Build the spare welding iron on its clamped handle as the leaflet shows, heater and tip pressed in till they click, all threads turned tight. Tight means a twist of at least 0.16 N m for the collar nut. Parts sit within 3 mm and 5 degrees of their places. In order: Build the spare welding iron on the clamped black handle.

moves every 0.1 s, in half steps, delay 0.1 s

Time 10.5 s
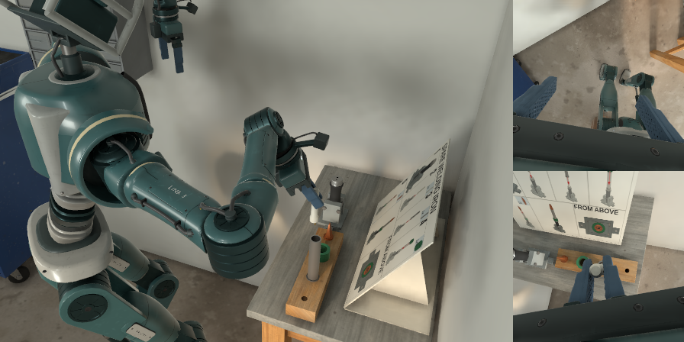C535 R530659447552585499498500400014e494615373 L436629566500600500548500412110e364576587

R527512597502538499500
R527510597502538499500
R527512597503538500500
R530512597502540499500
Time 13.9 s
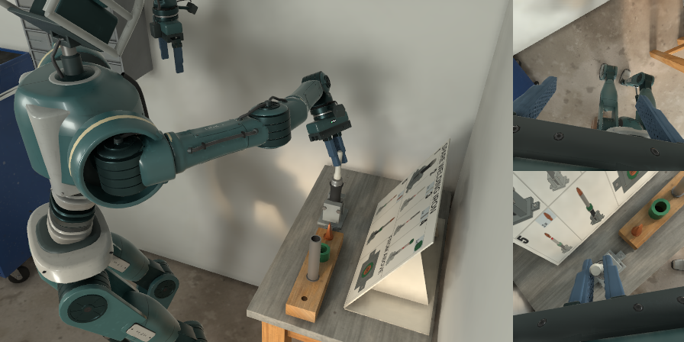C535 R552678509532585459420500440014e504622464 L436629566500600500548500412110e364576587

R502516499
R502522499
R502526499
R500530497
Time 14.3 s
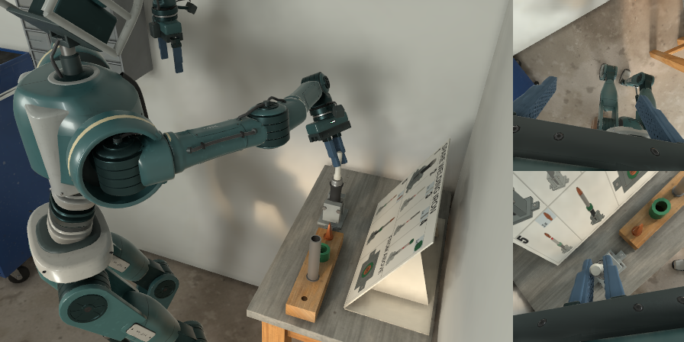C535 R552679510532585458420500440014e504622465 L435629566500600500548500412110e364576587

R503502500500500500500
R502502499
hold
hold
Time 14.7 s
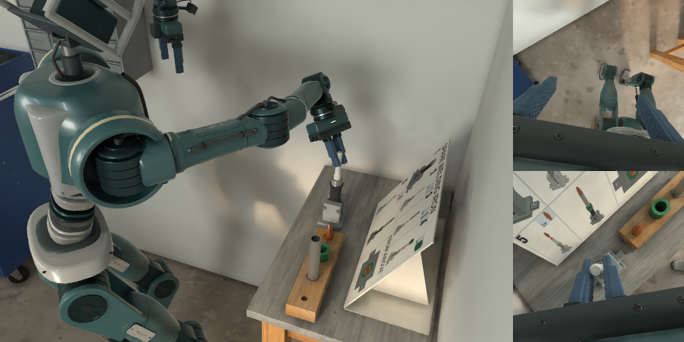C535 R552679510532585458420500440014e503622465 L436629566500600500548500412110e364576587

hold
hold
R500502497
R500498497
R500494497
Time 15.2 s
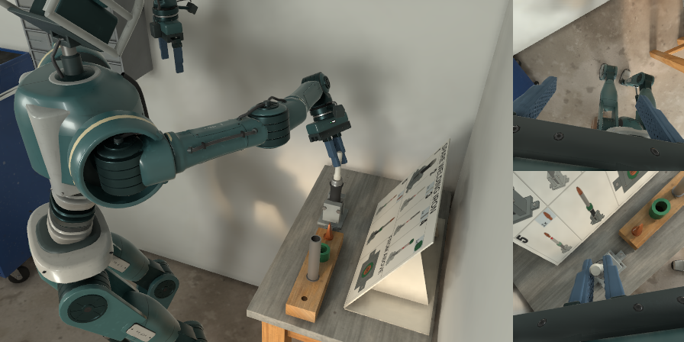C535 R552679510532585458420500440014e504622465 L436629566500600500548500412110e364576587

hold
hold
hold
R500498497500502500513
R500502497
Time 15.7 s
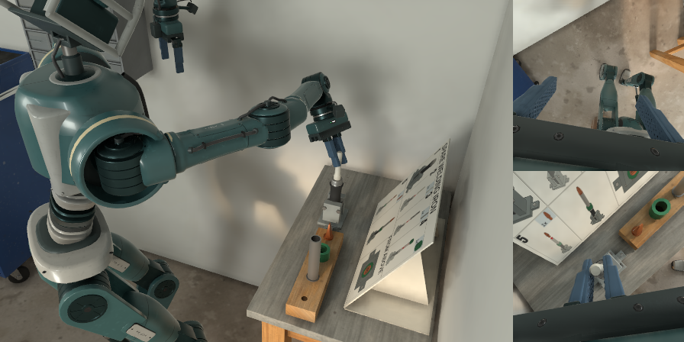C535 R552679510532585458420500439014e504622465 L436629566500600500548500412110e364576587

R499504498
R500502500502498499523
R498492504
R493480510
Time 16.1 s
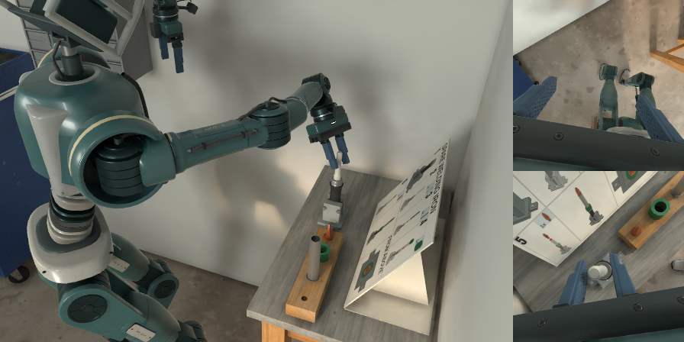C535 R552679509532585458420500440036e504622464 L436629566500600500548500412110e364576587

R483460518
R476444518501498502500
R470440500502488503500
R466448471504476505500
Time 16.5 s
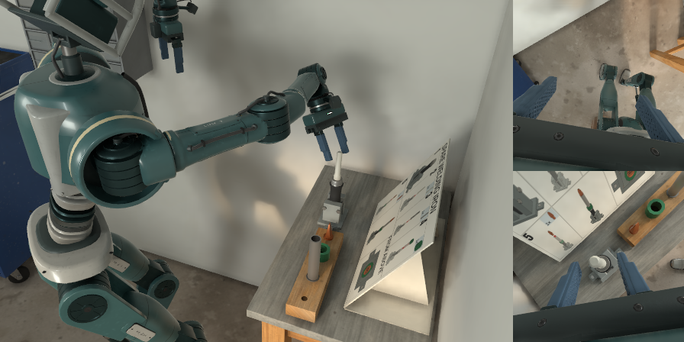C535 R549671512532585459421501439050e503618465 L436629566500600500548500412110e364576587

R469466441506468505500e545460389
R470486420506466505500e539462374
R470502410506464508500
R472508409504462509500
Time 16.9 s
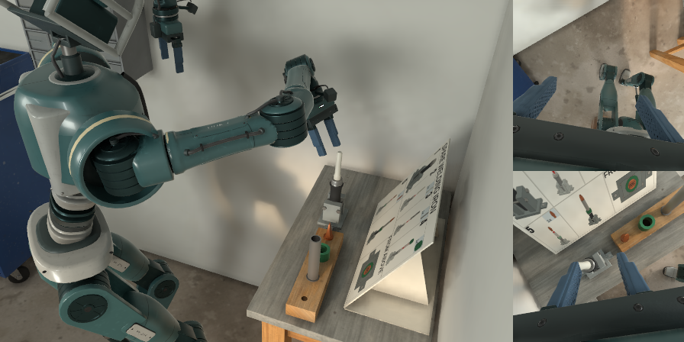C535 R543664502537588470435501424050e511610445 L436629566500600500548500412110e364576587

R472512409503462510500
R472516409503464510500
R472520409503464510500
R472524409503462510500
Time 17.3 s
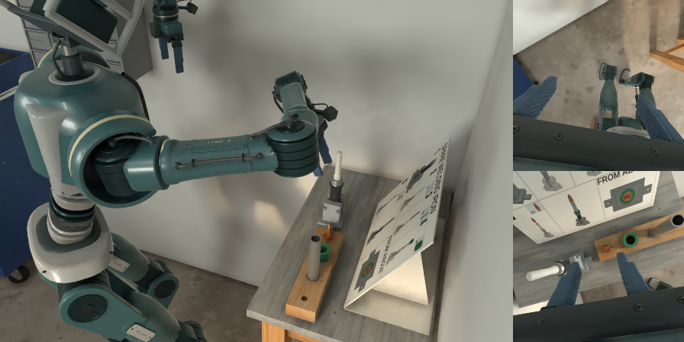C535 R536666483538591483458500409050e513610418 L436629566500600500548500412110e364576587

R471528407503462510500
R471532407502462509500
R470534410500464510500
R472536411500464510500
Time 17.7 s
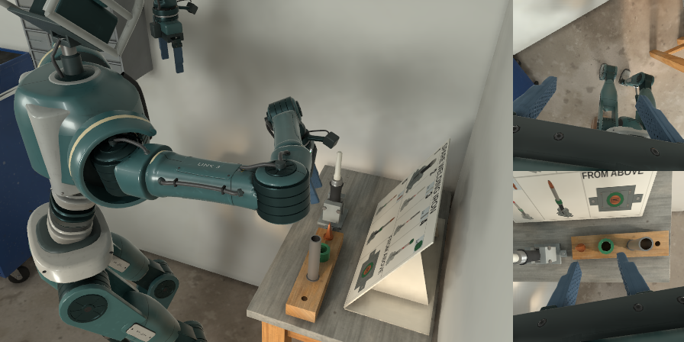C535 R530671464535594495484501401050e506613392 L436629566500600500548500412110e364576587

R476532423500468510500
R481526437499474508500
R485518456498482504500
R490512473500490503500
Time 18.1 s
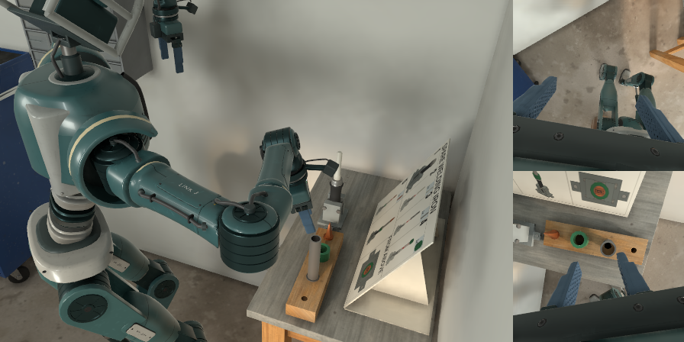C535 R525678448529596503507501400050e494618373 L436629566500600500548500412110e364576587

R496506485498496501500
R499502496498498501500
R500500500
hold
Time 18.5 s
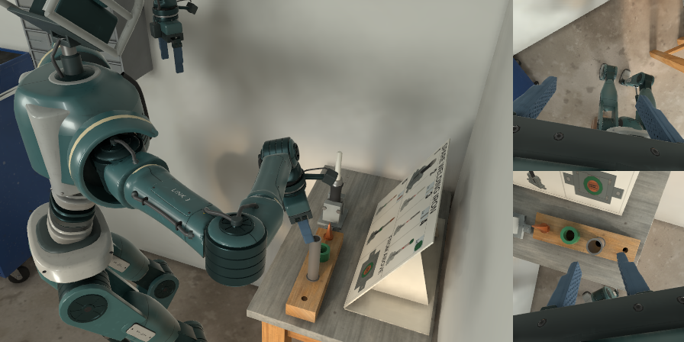C535 R524679444528596504513500401050e490619370 L436629566500600500548500412110e364576587

hold
R503506500
R507514502
R512530503
R518544504
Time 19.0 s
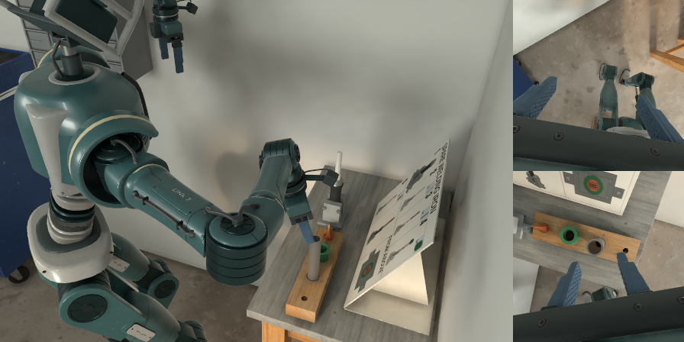C535 R524680444528596504513500401050e491619370 L436629566500600500548500412110e364576587

R519552506
R519552506
R517550502
R514548502
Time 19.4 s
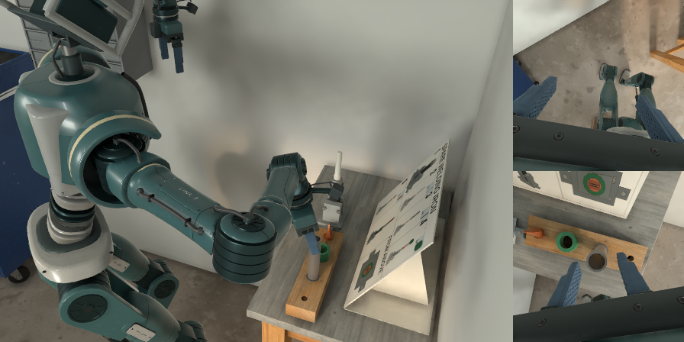C535 R528690445527596503512500401050e494621373 L436629566500600500548500412110e364576587

R511540502
R508526501
R503512500
hold
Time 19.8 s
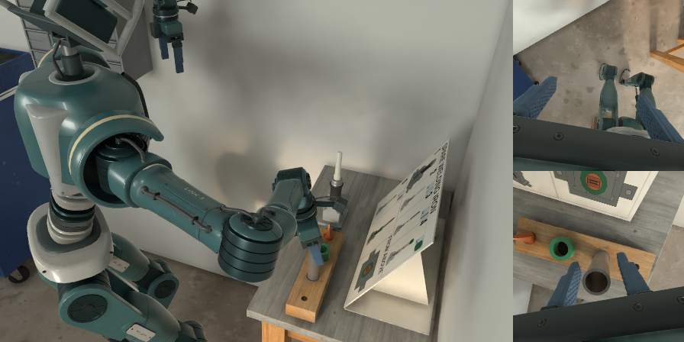C535 R531699446527596504513500401050e496623375 L436629566500600500548500412110e364576587

hold
R500500500500500500460
R500500500500500500460
R500500500500500500460
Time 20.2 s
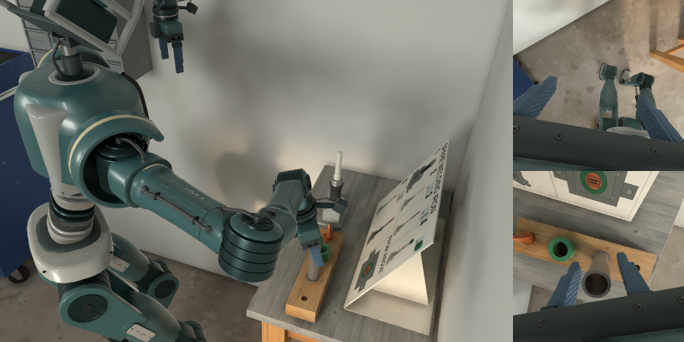C535 R531699446528596504513500401047e496623375 L436629566500600500548500412110e364576587

R500500500500500500462
hold
hold
hold
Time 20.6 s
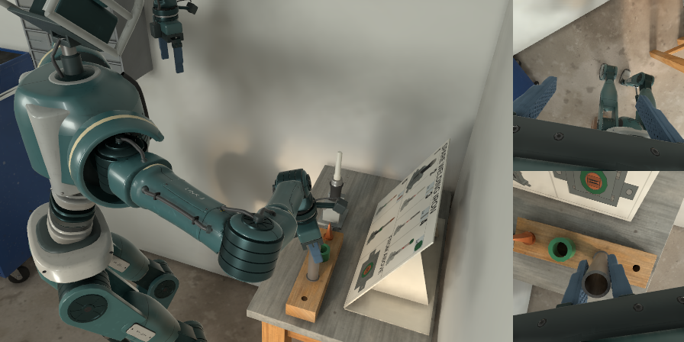C535 R531699446528596504513500401026e496623375 L436629566500600500548500412110e364576587

hold
R500490500
R500478500
R502454503
R503434510
R509420533
